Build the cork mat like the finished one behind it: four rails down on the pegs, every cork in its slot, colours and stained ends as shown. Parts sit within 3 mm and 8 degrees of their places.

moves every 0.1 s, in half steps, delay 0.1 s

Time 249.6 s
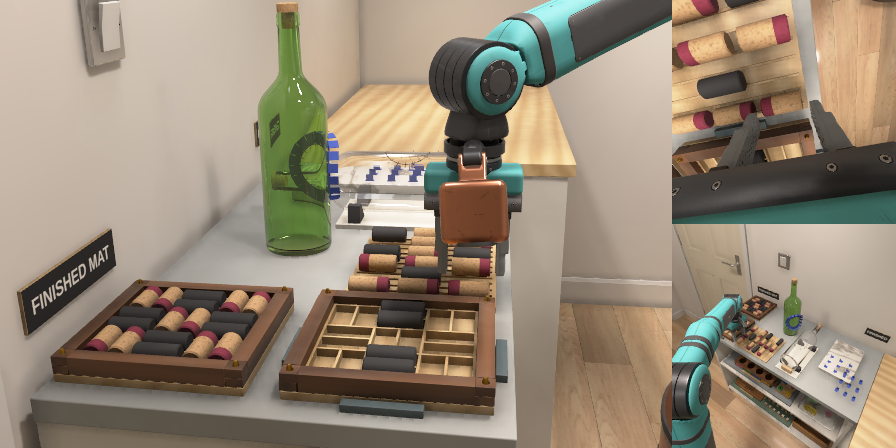C519 R540592469500600500598500482057

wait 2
R502502501
R502508501
R502516501
R502520501
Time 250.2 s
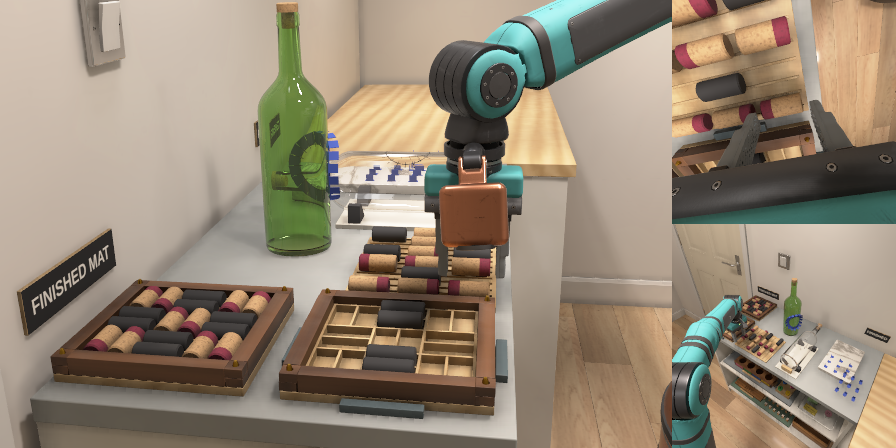C519 R541593469500600500598500481057

R504516500
hold
hold
R502496501
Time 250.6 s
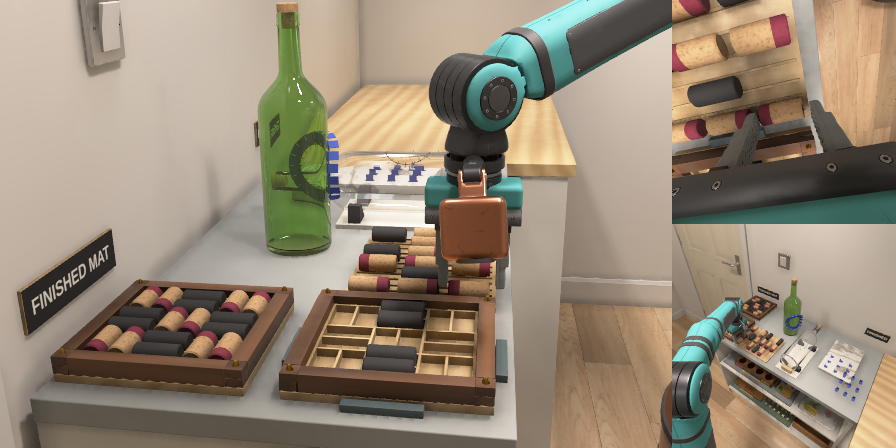C519 R541596469500600500598500481057

hold
R502498501500500500460
R502498501500500500460
R502496501500500500460
R502496501499500502490
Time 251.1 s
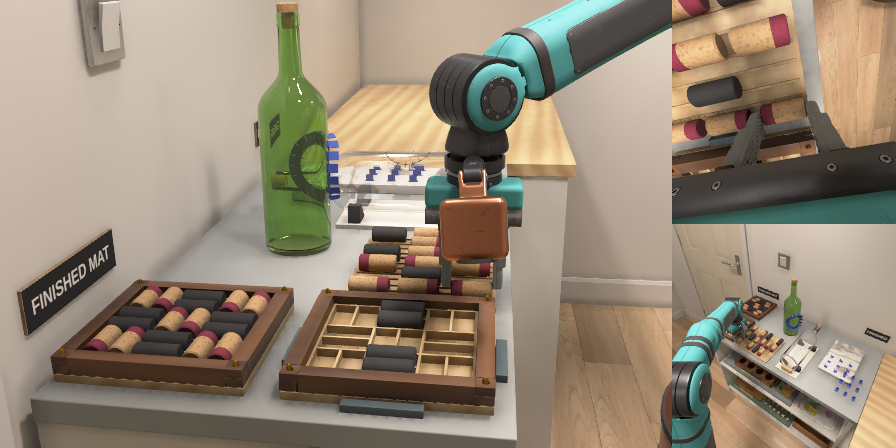C519 R541596469500600500598500481049

R502494501499500502490
R502488501500500500490
R500476500
R496460496500494500500
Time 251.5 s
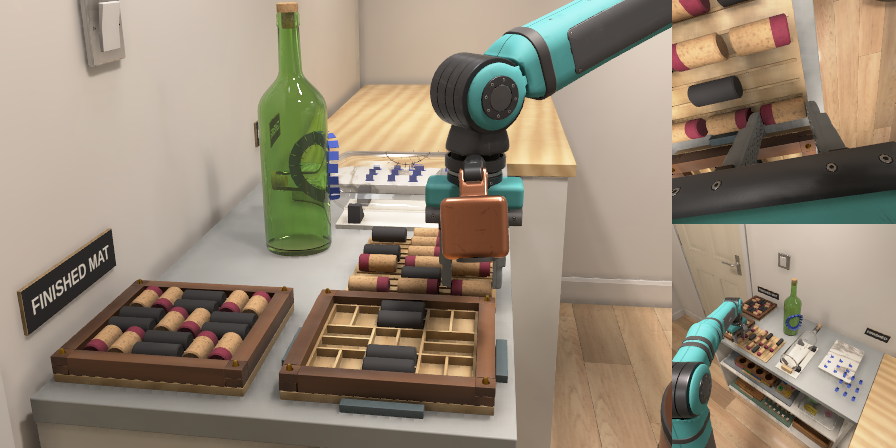C519 R541596469500600500598500481049

R486448484499482502500
R460452460500456500500
R431464432500428500500
R401484407500402500500
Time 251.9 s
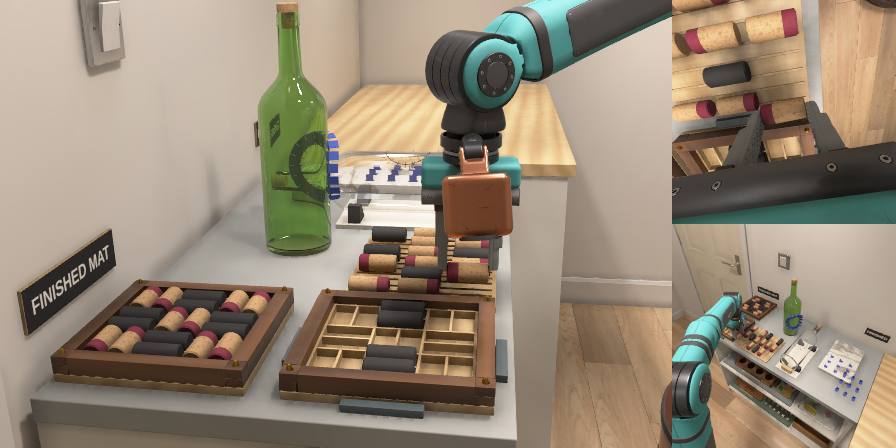C519 R538589466500600500600500491049

R387494391500386500500
R381498383500378500500
R380498383500376500500
R383498384500378500500
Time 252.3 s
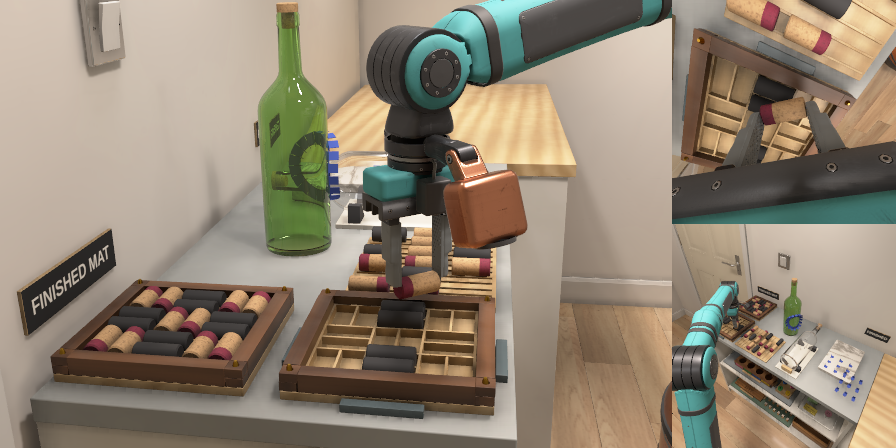C519 R522587452500600500590500543049

R389498391499384502500
R411500414499408502500
R437498438499434502500
R468496466499464502500
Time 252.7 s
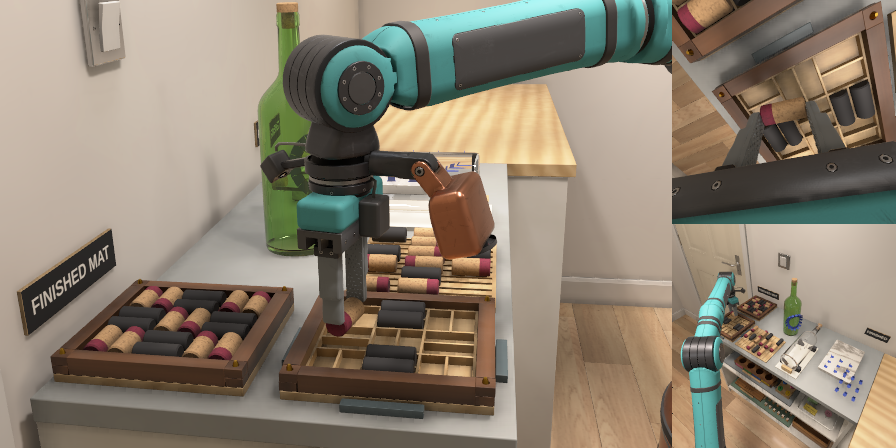C519 R500587431500600500534500594049

hold
hold
hold
R502508501500500500500
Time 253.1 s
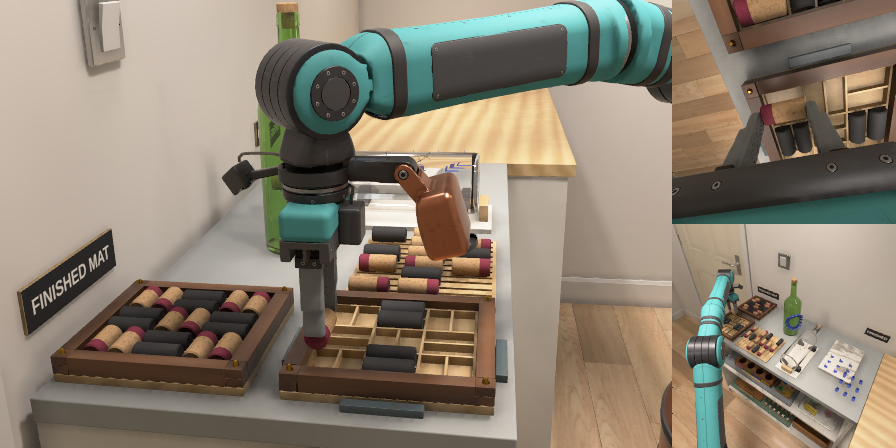C519 R496587427500600500519500598049

R502518501
R501532503
R501538503
R502534501
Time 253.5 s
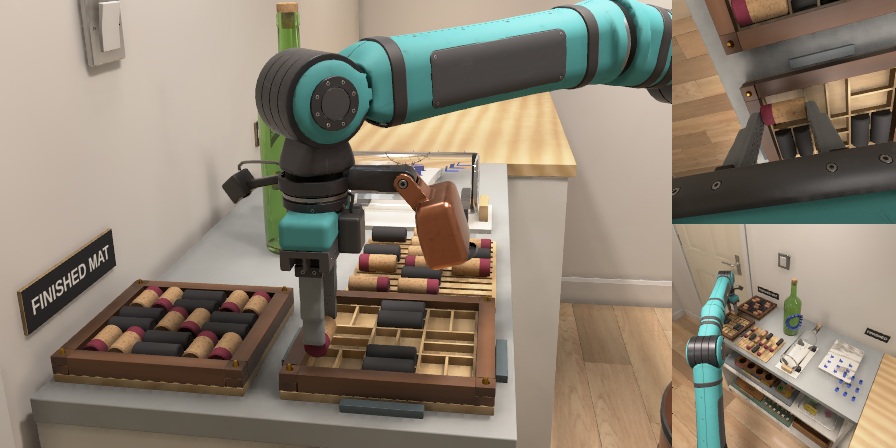C519 R496589426500600500519500598049

R502524501
R503512499
hold
R502498501
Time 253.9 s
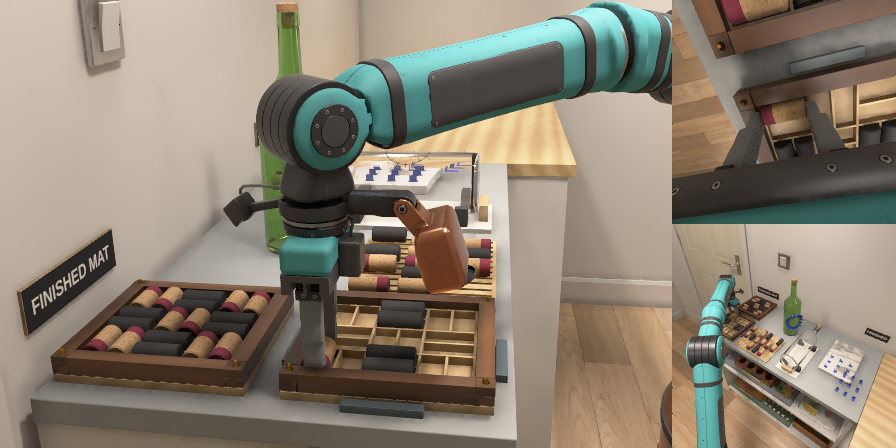C519 R496595427500600500519500598049

hold
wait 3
R502496501500500500510
R502496501500500500508
hold
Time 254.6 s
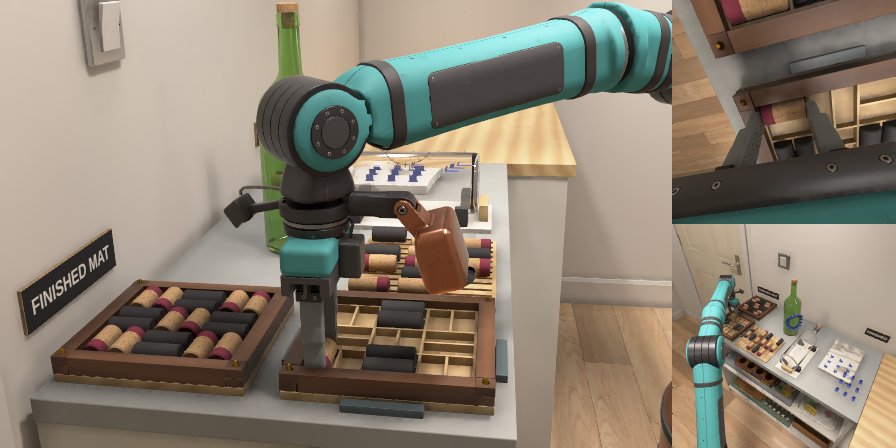C519 R496596427500600500519500598054

hold
R504494502
R503484504
R505474516500508500500
R514464545500528500500
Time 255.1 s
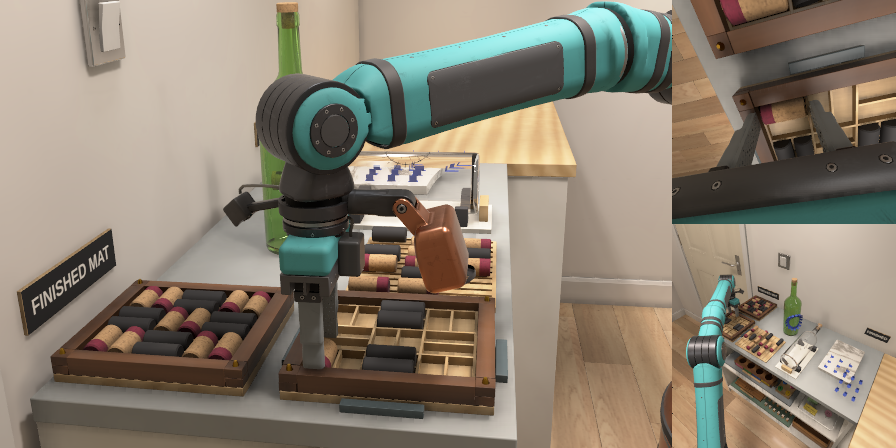C519 R496595427500600500519500598057

R524464583500554500500
R534470626500584500500
R539480655500604500500
R544488673500614500500
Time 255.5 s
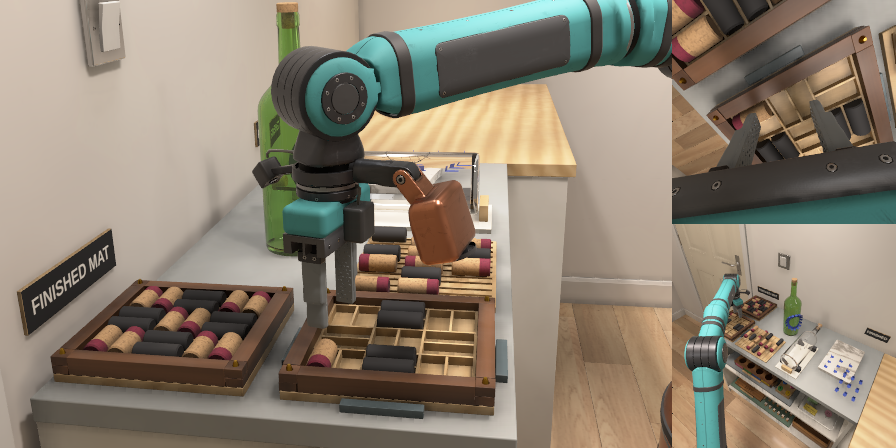C519 R499590438500600500544500590057

R546492679500618500500
R546492679500618500500
R544494673500616500500
R540502658502606501500
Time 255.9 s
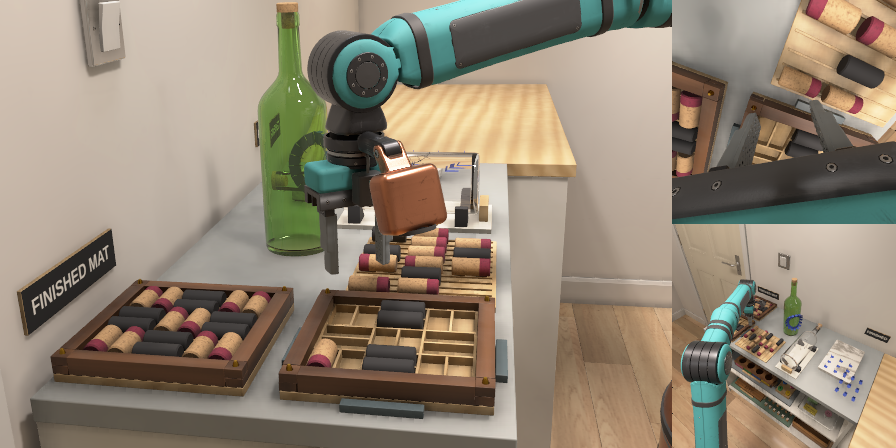C519 R507589472500600499594500533057

R535510633502588501500
R526518588502558501500
R514518549500532500500
R506512519
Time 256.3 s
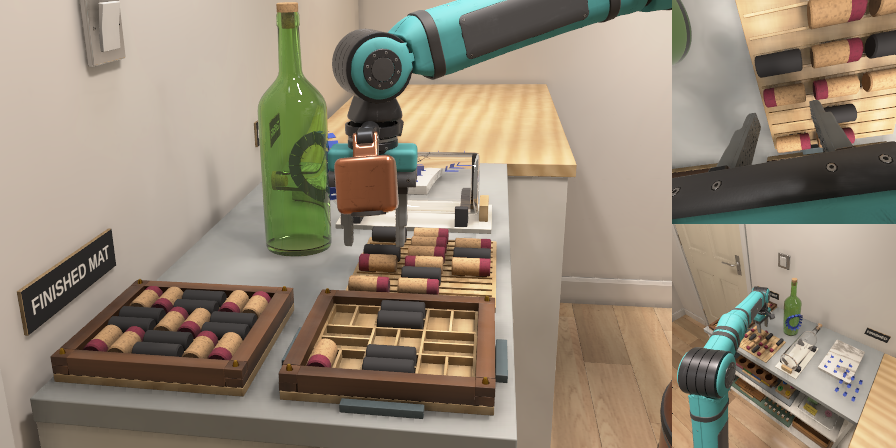C519 R512591493500600500599500485057

hold
hold
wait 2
R502502501
R502508501500496500500
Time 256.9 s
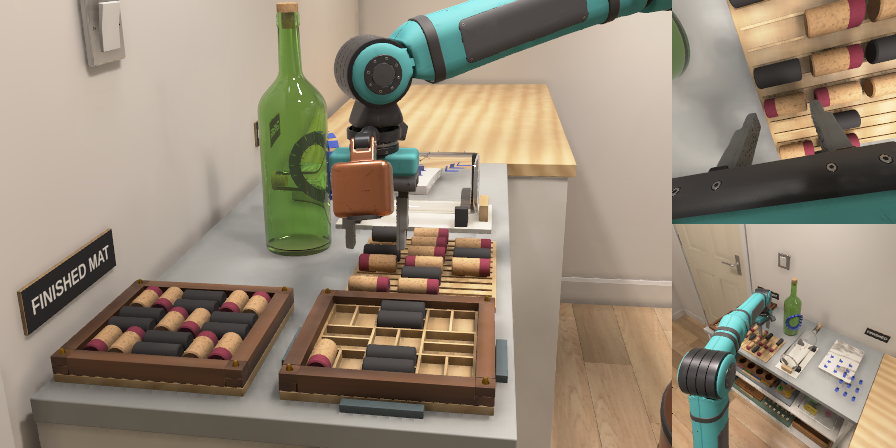C519 R513592494500600500598500482057

R502516501
R502520501
R504516502
R504508502
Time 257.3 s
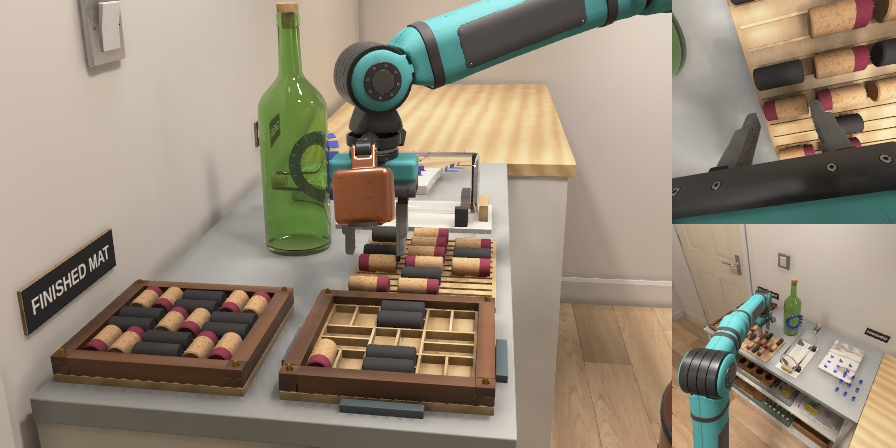C519 R512595494500600500599500483057

hold
hold
R502496501500500500460
R502496501500500500460
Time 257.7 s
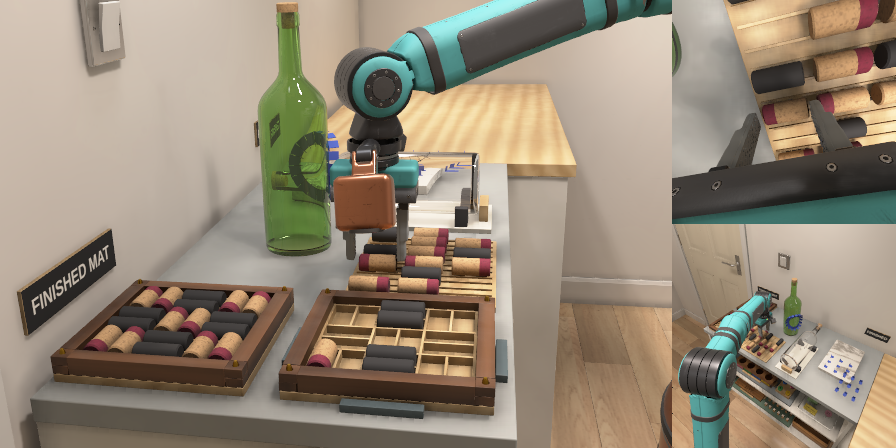C519 R513596494500600500599500483057

R502496501500500500490
R502498501499500502490
R502496501499500502490
R502488501
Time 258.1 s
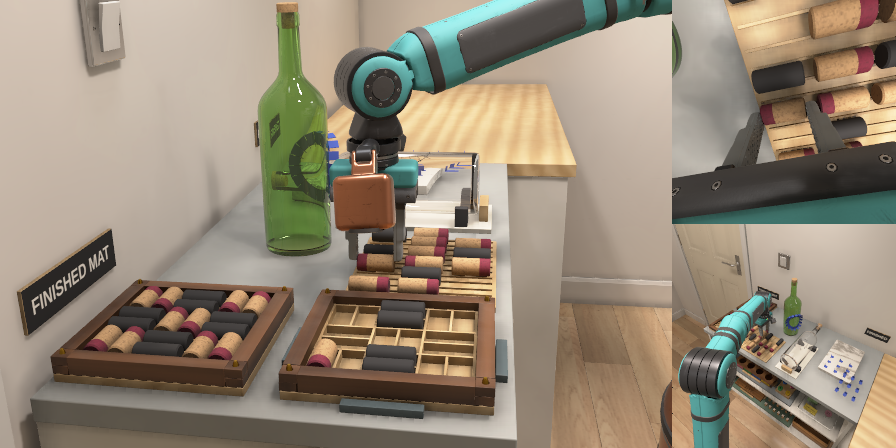C519 R513596494500600500599500483049

R503478499
R501462494500504500500
R501452485500512500500
R495450455500532500500
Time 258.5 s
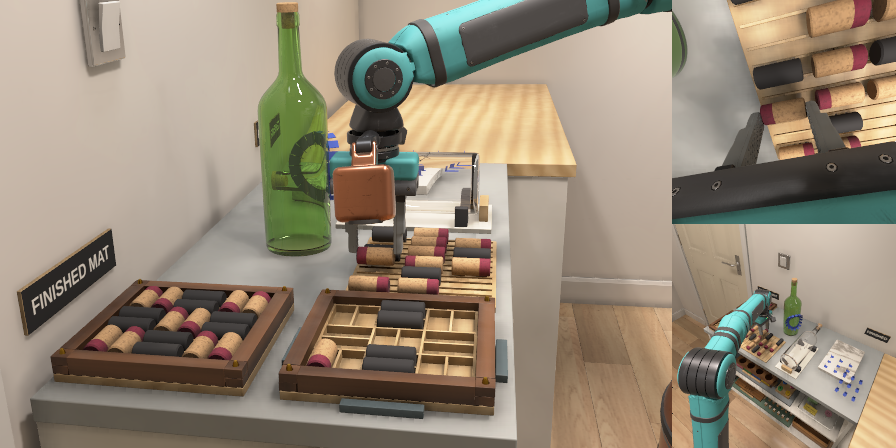C519 R513594494500600499599500483049

R492458422500552500500
R486474384500576500500
R483486358500592500500
R481494344500602500500
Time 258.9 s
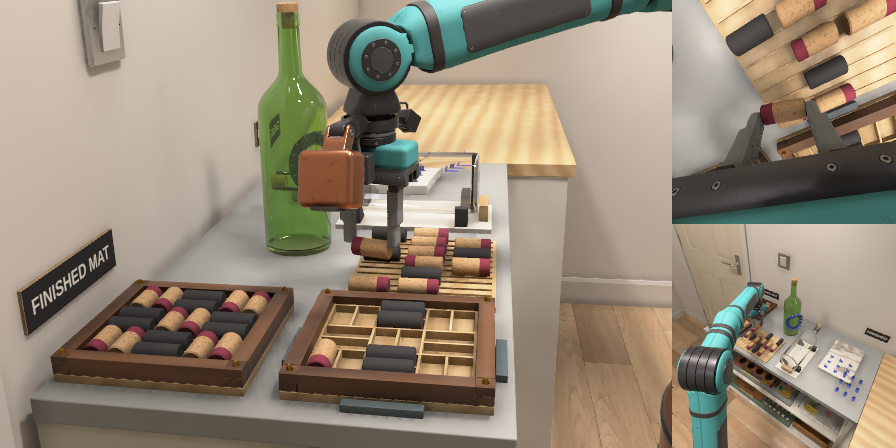C519 R510587480500600500587500452049

R481496339500606500500
R481496339500608500500
R480498341499606502500
R482500346499602502500
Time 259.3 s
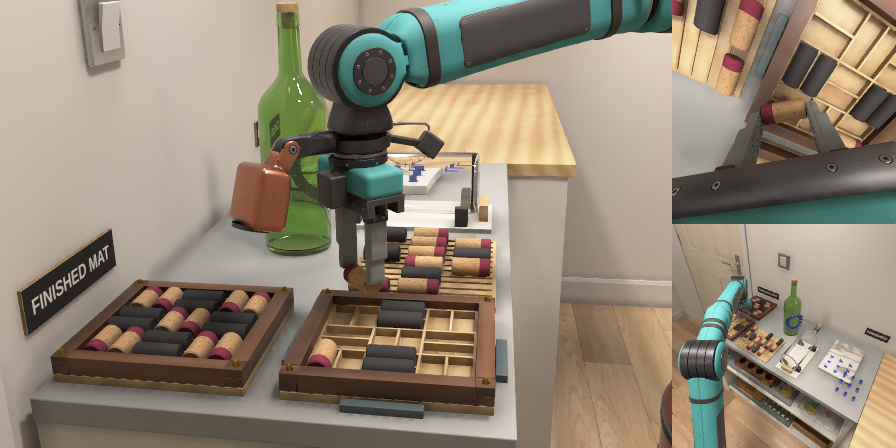C519 R507586456500600500549500413049

R483502358499594502500
R487502386500576500500
R491502420500554500500
R498500459500530500500
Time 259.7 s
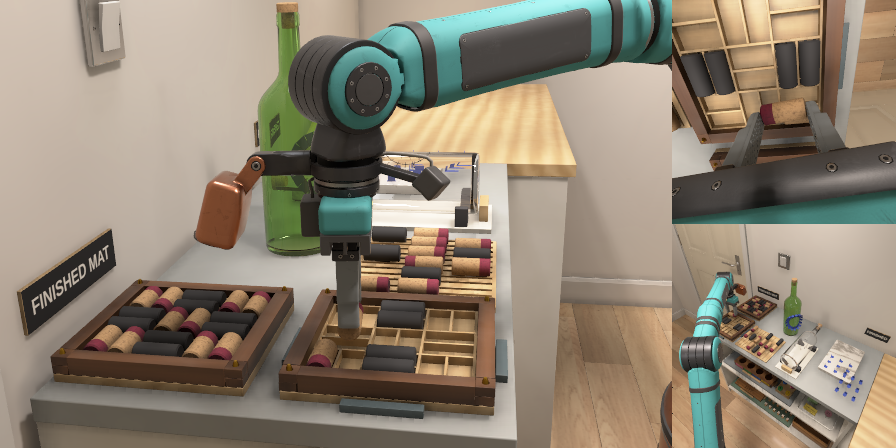C519 R503587431500600500494500400049

hold
hold
R502496501
hold
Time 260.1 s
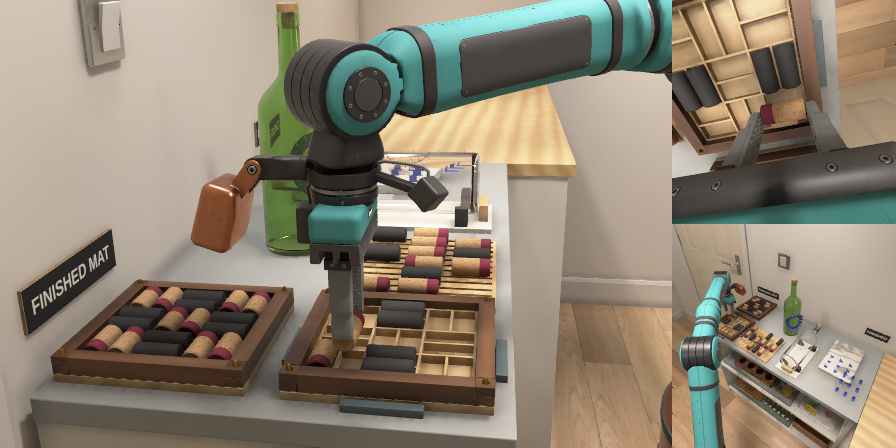C519 R503587425500600500481500402049

R502498501
R502506501
R502518501
R502530501
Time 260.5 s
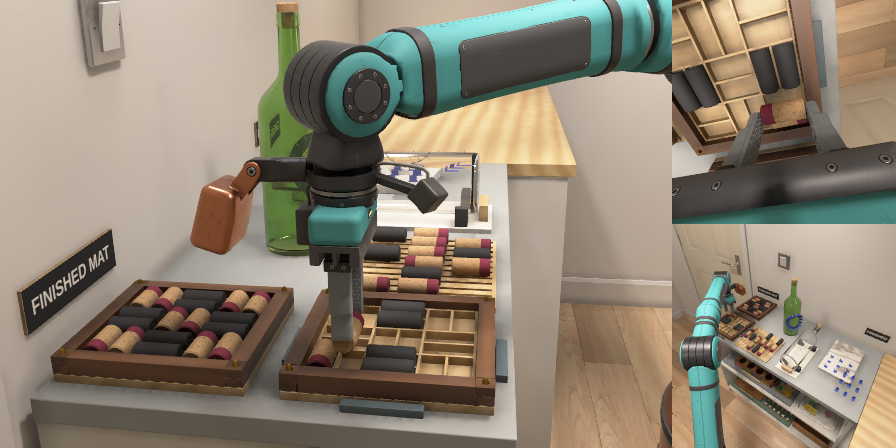C519 R503588425500600500481500402049

R502538501
R504532502
R504524502
hold
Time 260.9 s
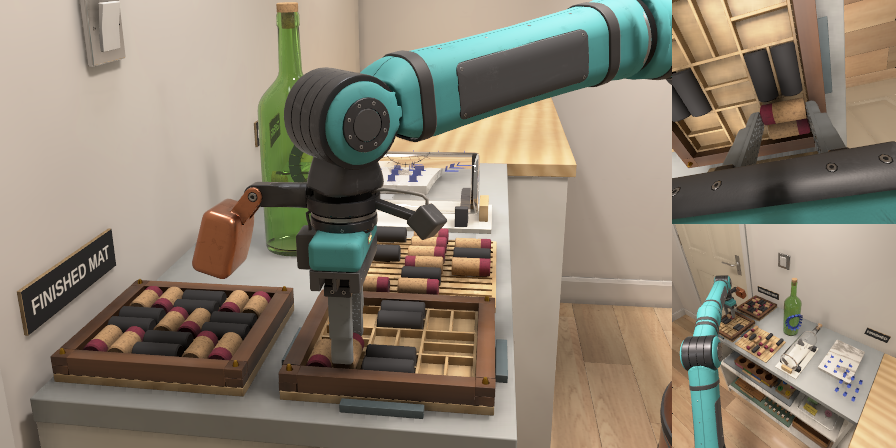C519 R503594425500600501481501402049

R502502501
hold
hold
R502496501500500500510
R502496501500500500507
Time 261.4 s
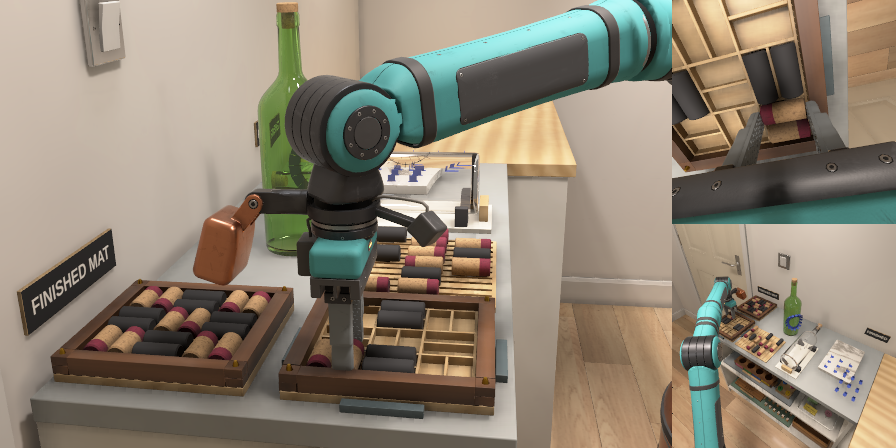C519 R503596425500600500481500402049

hold
hold
R504492502
R505484503499502502500
R513472515499510502500
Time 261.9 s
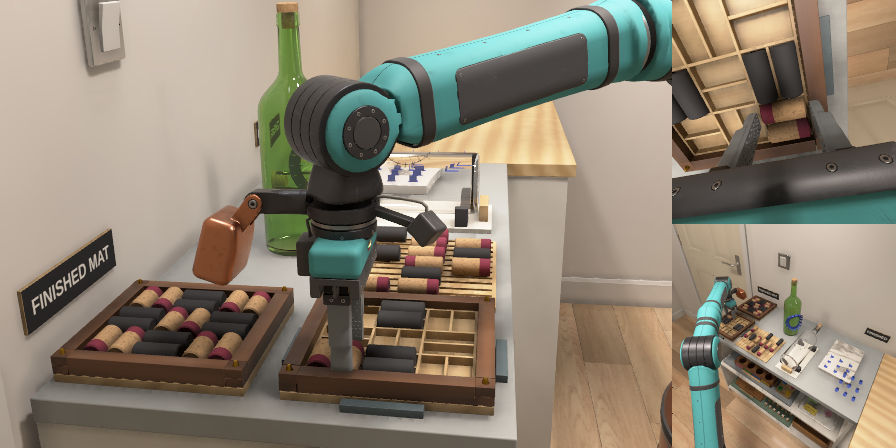C519 R503596425500600500481501402056

R526464537499526502500
R546464570500548500500
R566472602500572500500
R581482625500588500500
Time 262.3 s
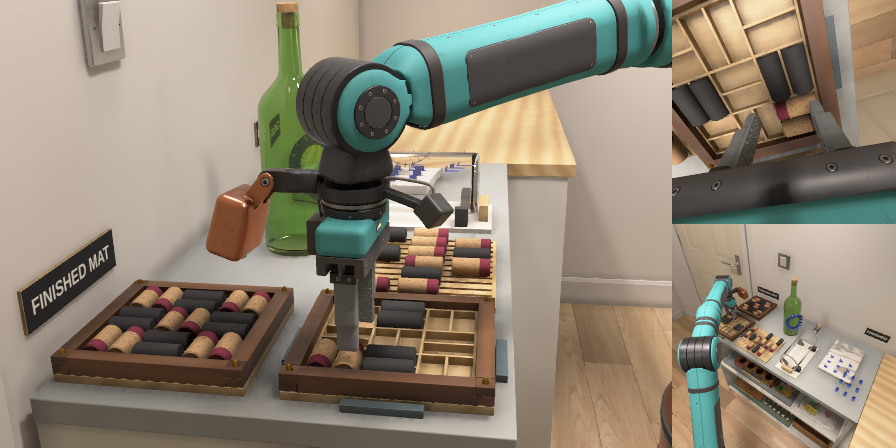C519 R505592429500600500473500404056

R591488636500598500500
R594492640500600500500
R596494641500602500500
R595494643501600498500
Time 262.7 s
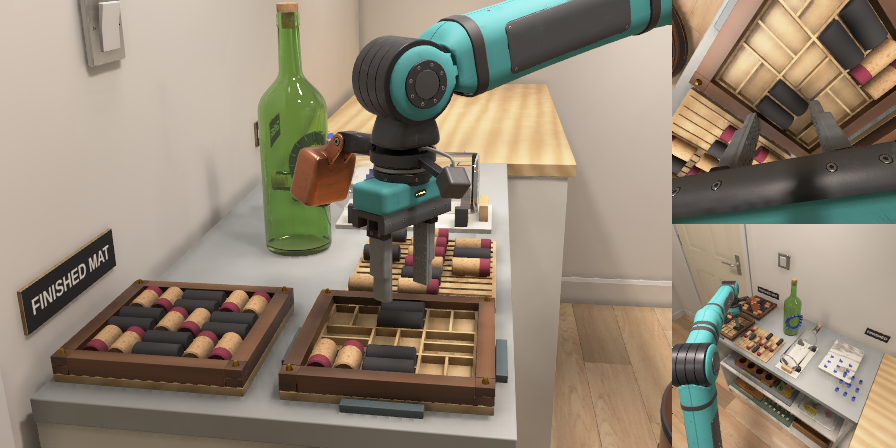C519 R520589452500600500424499435056

R595492643501600498500
R588496633501594498500
R578506617503584499500
R558516586503562499500
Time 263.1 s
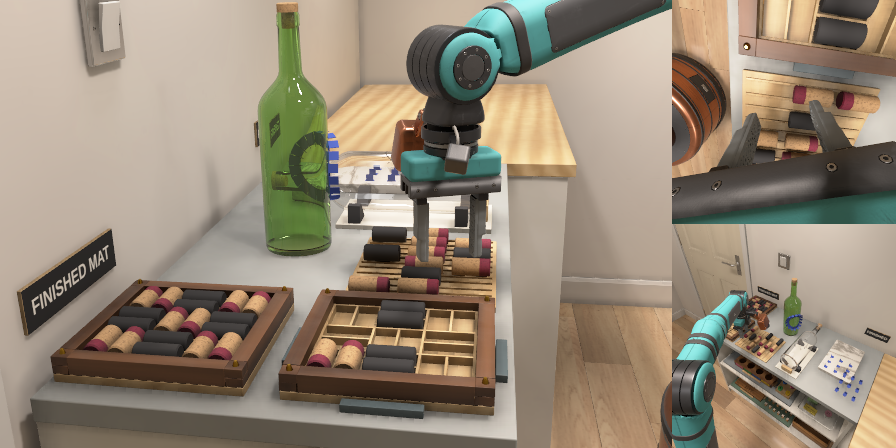C519 R536589476500600499401500489056

R535522555503538499500
R518518527501518498500
hold
R504500504500502500500
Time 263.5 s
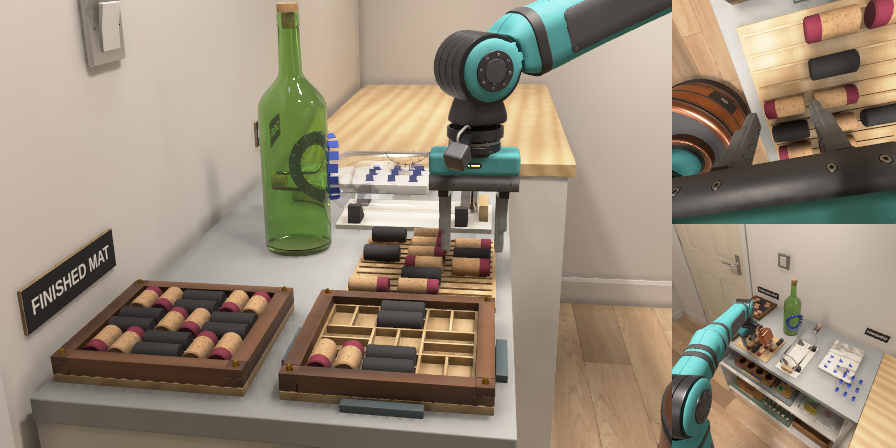C519 R544592487500600500402500519056

hold
R502496501
hold
hold
R502502501
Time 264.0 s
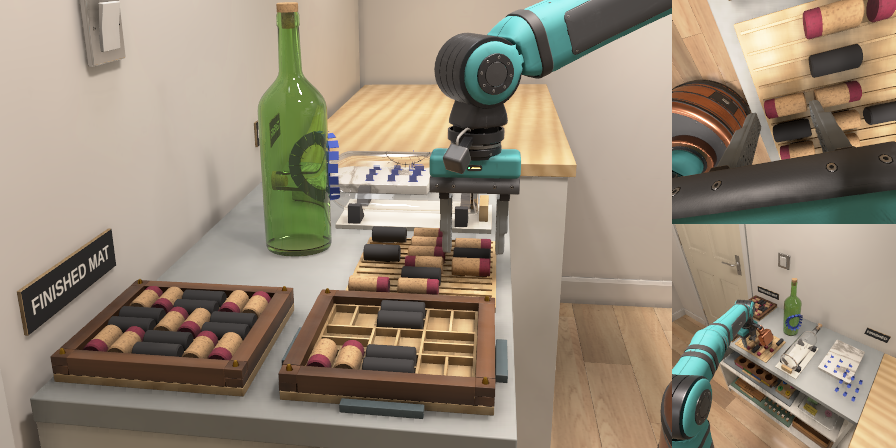C519 R544592488500600500402500520056

R503508504
R503518504500498500500
R503522504
hold
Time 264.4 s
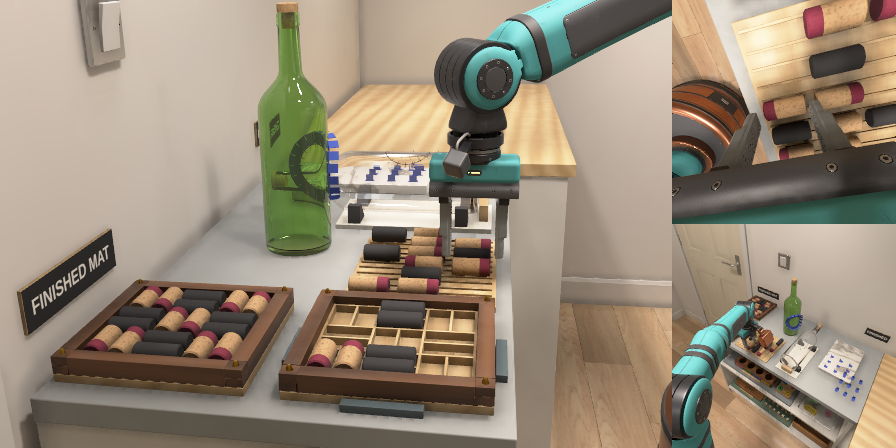C519 R544595488500600500402500519056

hold
R502498501
R502498501
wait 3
R502496501500500500460
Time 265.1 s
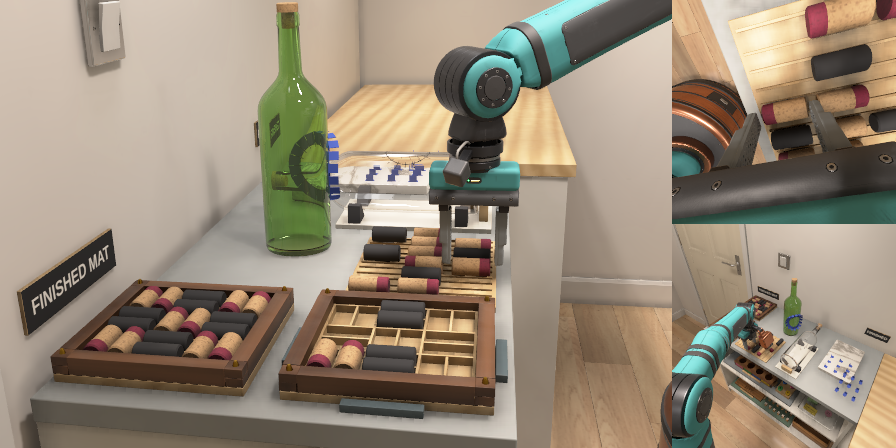C519 R544596488500600500402500519056

R502496501500500500460
R502496501500500500460
R502498501499500502490
R502492501499500502490
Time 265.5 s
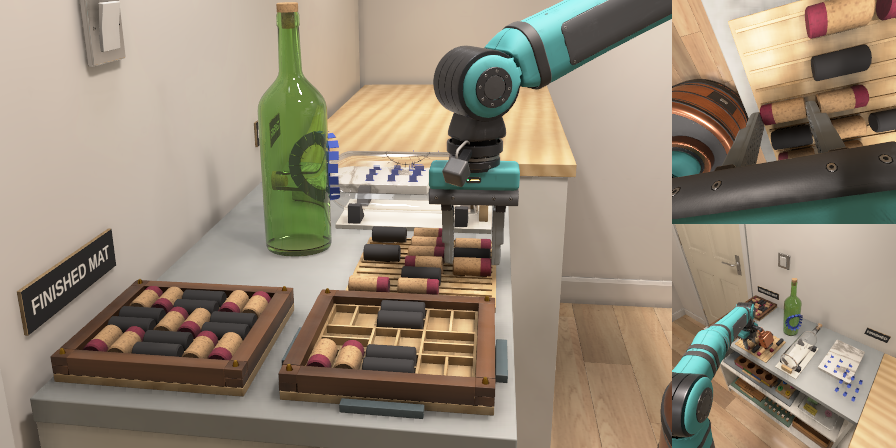C519 R544596488500600500402500519049

R504482502500500500490
R499468497500496500500
R493452492500490500500
R474450476500470500500
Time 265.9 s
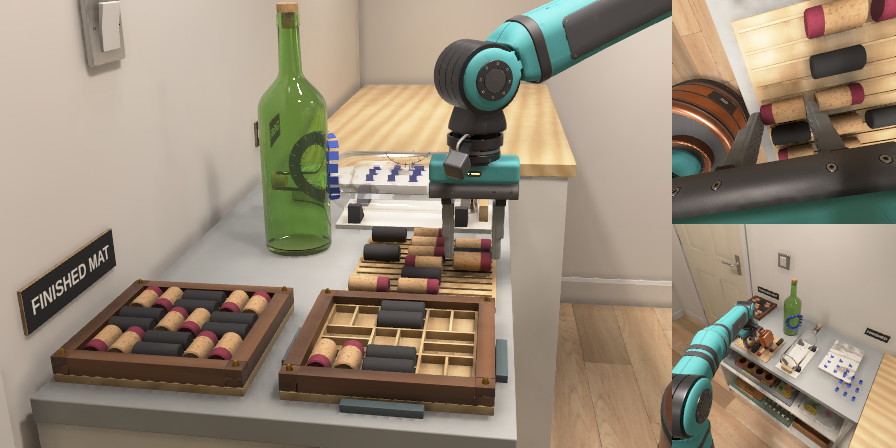C519 R544594488500600500402500518049

R446458456500442500500
R419476433500414500500
R398490416500392500500
R389494409499382502500
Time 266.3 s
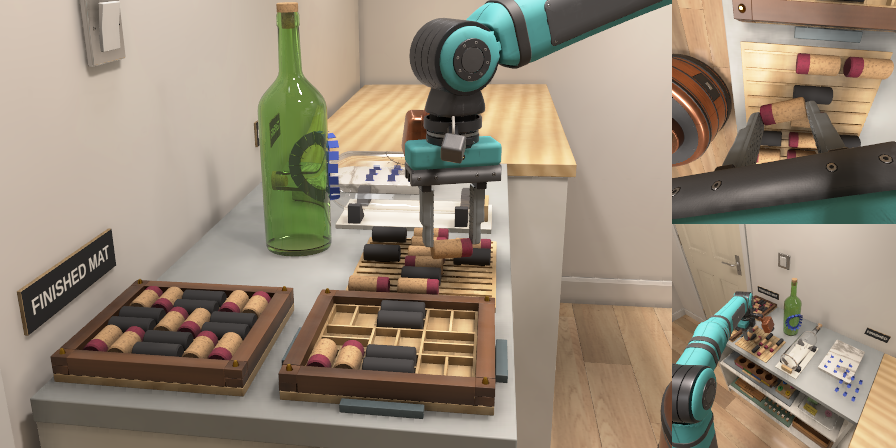C519 R536587482501600500401501490049

R384496405499376502500
R386498406497378501500
R390498408497380501500
R403498421497396501500
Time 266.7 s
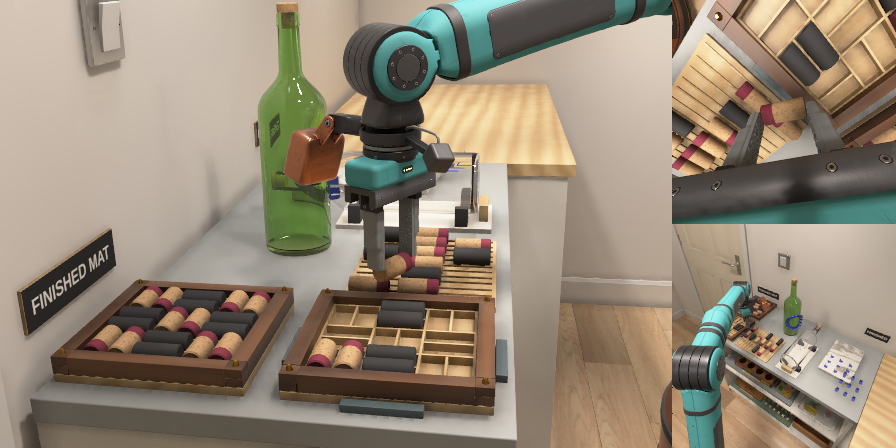C519 R514587464501600501439501421049

R426498441499420502500
R454498462499450502500
hold
hold
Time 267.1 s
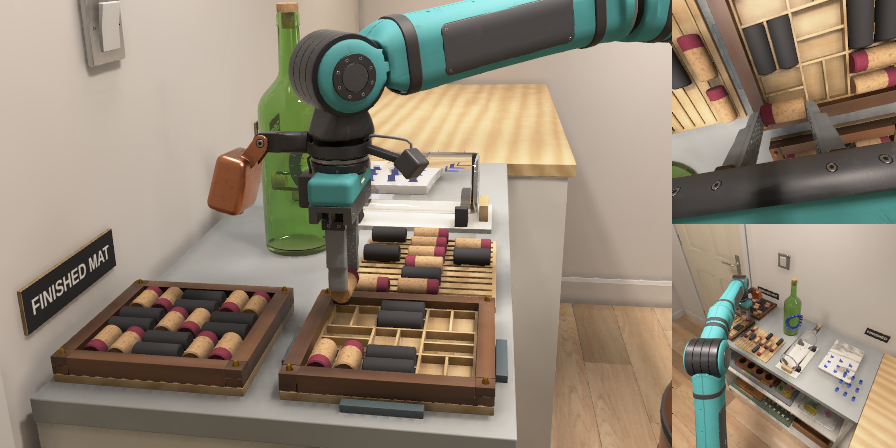C519 R501587454500600501480501402049

R502496501
hold
hold
R502506501
R502516501
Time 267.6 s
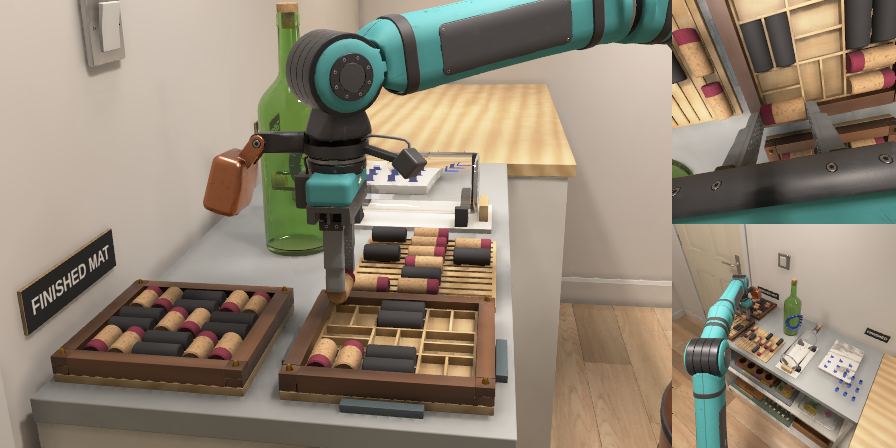C519 R501587454500600500481500402049

R502532501
R502538501
R504534502
R504524502
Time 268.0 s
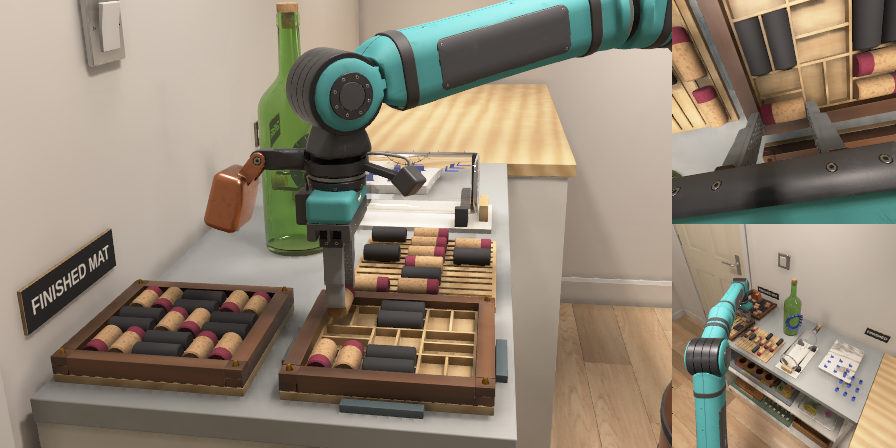C519 R501592454500600500481500402049

hold
R502502501
hold
hold
R502496501500500500510
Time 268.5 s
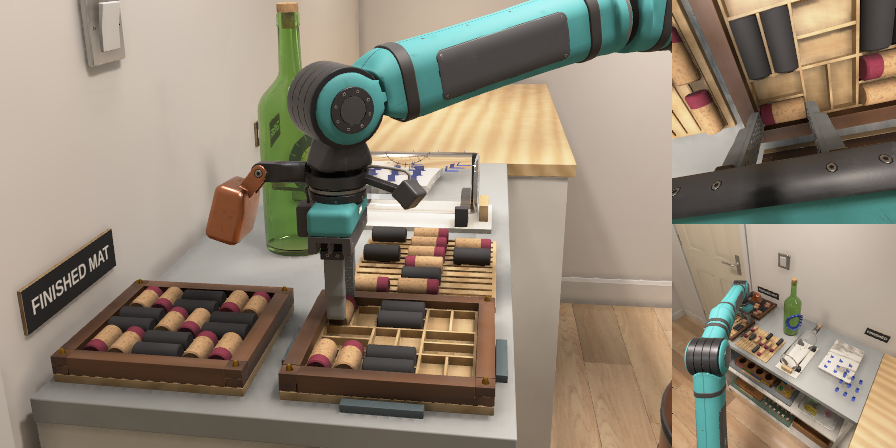C519 R501596454500600500481500402049

R502496501499500502508
hold
hold
R504492502500498500500
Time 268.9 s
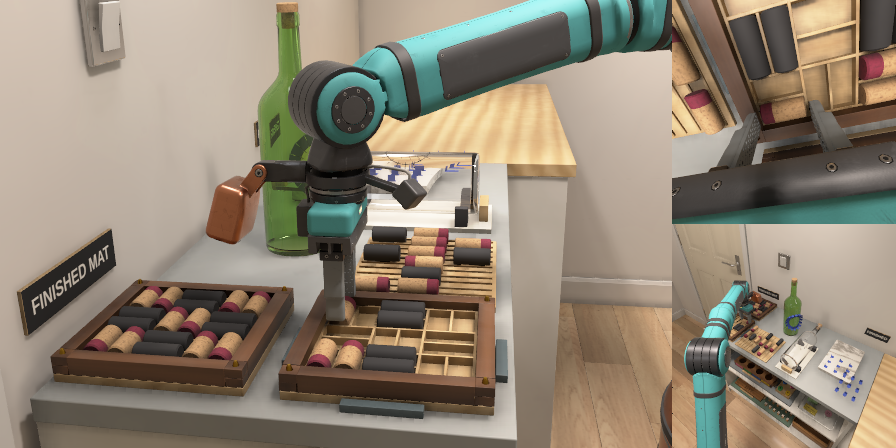C519 R501596454500600500481500402057

R504482504
R511472519500486500500
R523462543500468500500
R544464578500440500500
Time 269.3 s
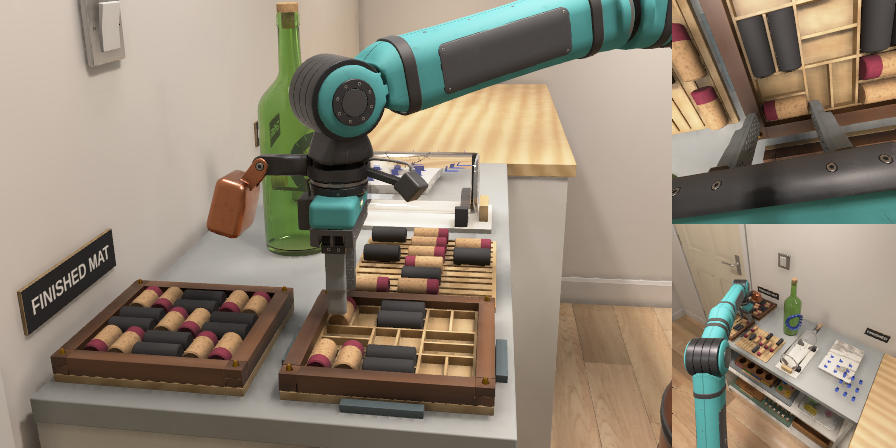C519 R502593455500600500485500401057

R562472613500412500500
R577482638500392500500
R581490652500384500500
R583492653500382500500
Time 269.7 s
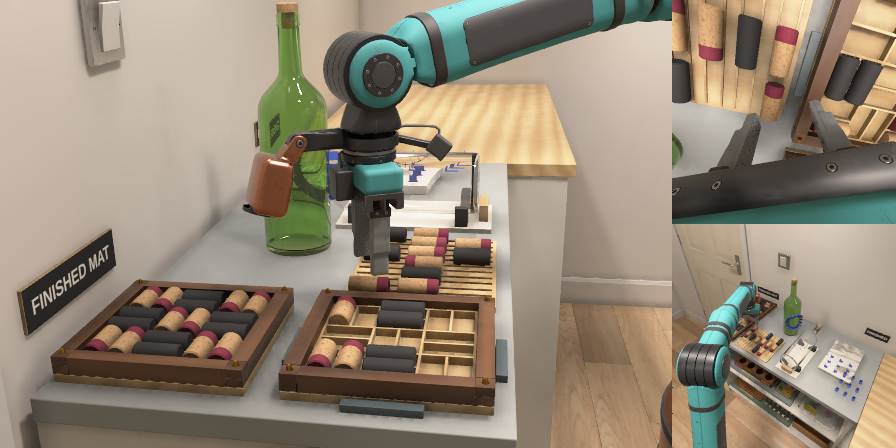C519 R512589474500600500536500407057

R581492652500382500500
R578496641501388498500
R569504628501400498500
R555514601501422498500
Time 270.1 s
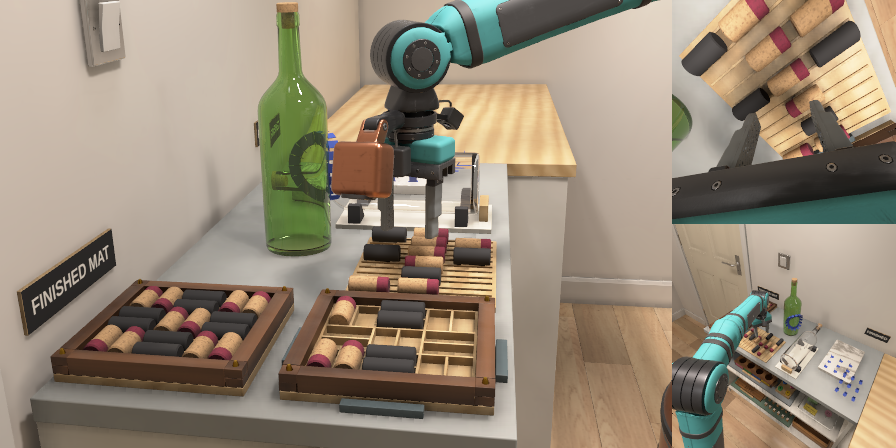C519 R526589499500600500587500451057

R536520567500450500500
R519516534500474500500
R508510511
hold
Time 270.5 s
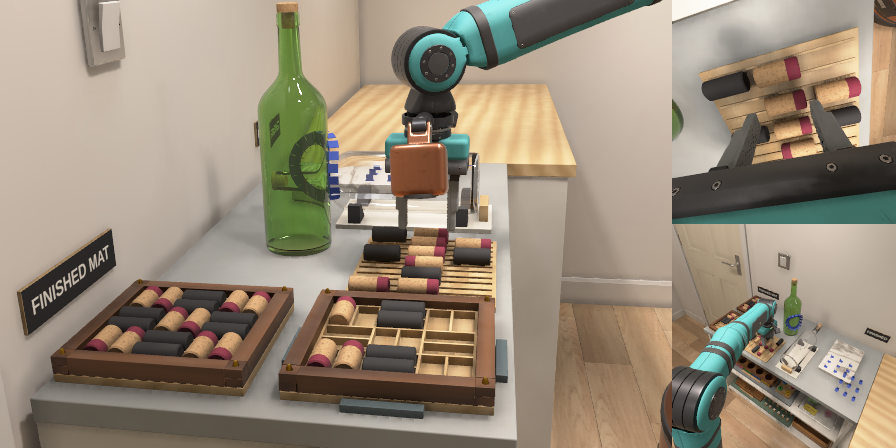C519 R531592510500600499598500479057

hold
hold
R502502501
R502510501
R502518501
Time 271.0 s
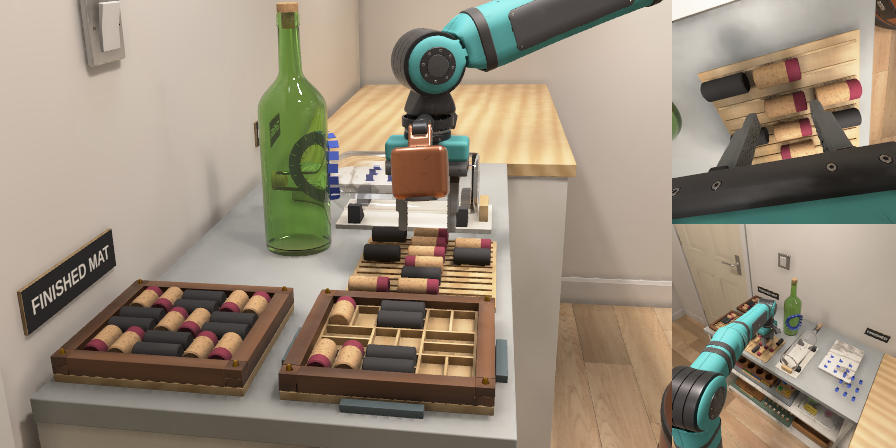C519 R532593510500600500598500479057

R502522501
R502516501
hold
hold
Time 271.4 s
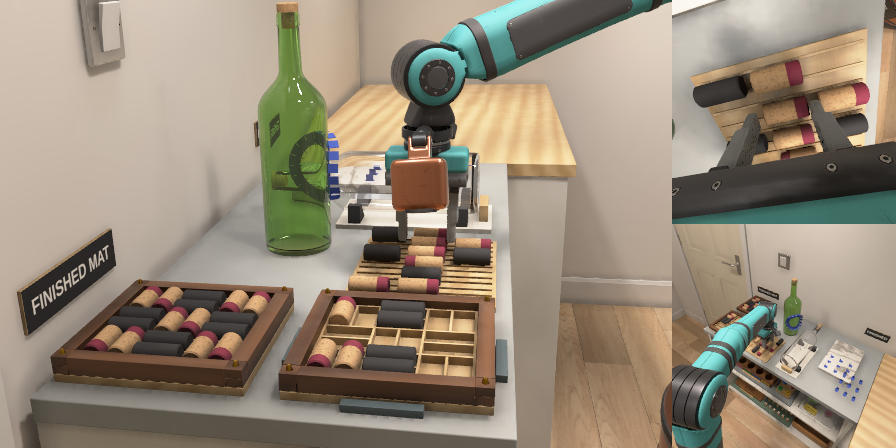C519 R531596510500600500598500479057

hold
R502496501500500500460
R502498501500500500460
R502498501500500500460
R502498501500500500490
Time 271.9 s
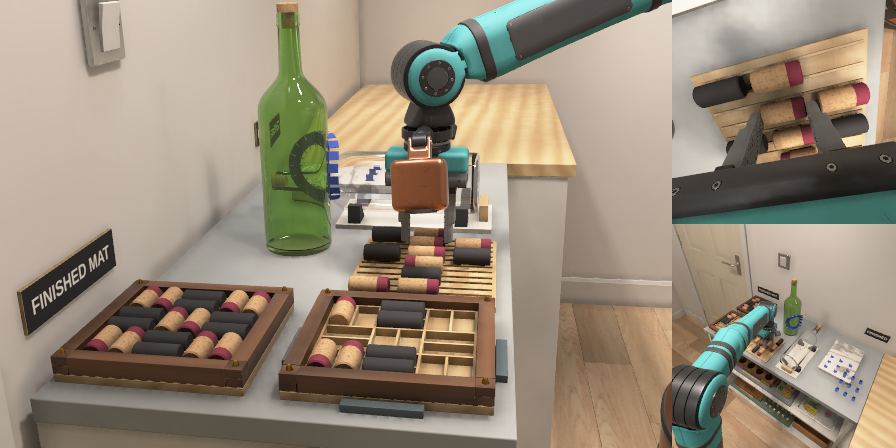C519 R531596510500600500598500479049

R502496501500500500490
R502488501500500500490
R503476499
R499458493500506500500
R493448479500518500500
